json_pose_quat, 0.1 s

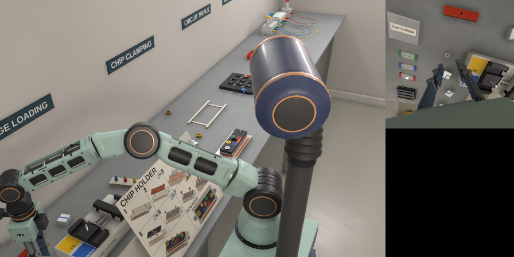R 577 353 117, -1 -1 -100, 51 -86 0, 38. Base. Camera -181 737 1011, 42 -73 -55, -88 -48 -4
{"arm": {"position": [0.577, 0.353, 0.117], "rotation": [0.001, 0.964, 0.266, -0.008], "gripper": 0.038}, "base": [0.000, 0.000, 0.000]}

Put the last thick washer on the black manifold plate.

{"arm": {"position": [0.580, 0.363, 0.073], "rotation": [0.000, 0.965, 0.262, -0.001]}}
